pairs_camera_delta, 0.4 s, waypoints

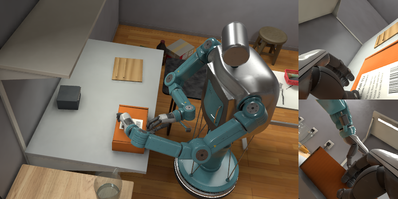R 12 157 1513, -75 60 28, -56 -37 -74, 14, tips 15 32 125, 21 61 126, 4 62 126. L -134 120 1465, -34 26 90, 39 91 -11, 20, tips 15 -31 123, 21 -67 125, 4 -66 125. Base. Camera 2054, 10 -68 -73

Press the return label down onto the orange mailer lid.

R: position x=-1 y=+0 z=+0 rotation rx=+0.0 ry=+0.1 rz=+0.0 grip=+1 thumb thumb_x=+0 thumb_y=+0 thumb_z=+0 index index_x=+0 index_y=+0 index_z=+0 middle middle_x=+0 middle_y=+1 middle_z=+1 | L: position x=+53 y=+9 z=+4 rotation rx=-0.1 ry=+0.2 rz=-0.1 grip=+6 thumb thumb_x=+1 thumb_y=+7 thumb_z=+1 index index_x=+0 index_y=+0 index_z=+0 middle middle_x=-1 middle_y=+0 middle_z=+0 | base forward=+0 left=+0 turn_left=+0.0
